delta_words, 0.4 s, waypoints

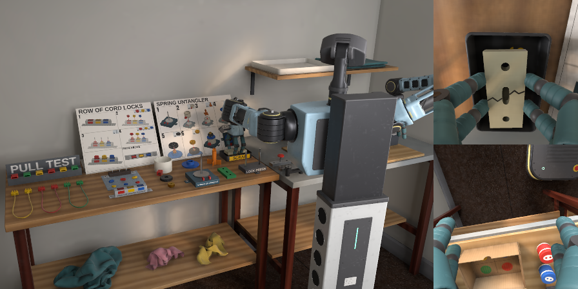R 759 571 1752, 0 100 0, -97 0 -26, 112, tips 19 -66 131, 19 66 131, -19 66 131, -19 -66 131. L 100 719 1957, 0 100 0, -43 1 91, 38, tips 18 27 130, 19 -28 131, -19 -27 130, -19 27 131. Base. Camera 1540, 0 33 94, 100 -1 0

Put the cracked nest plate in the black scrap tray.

R right 0 tipaway 0 L down 13 tipaway 0 close 14t500496499i500507499m500507499r500494499 B500500500
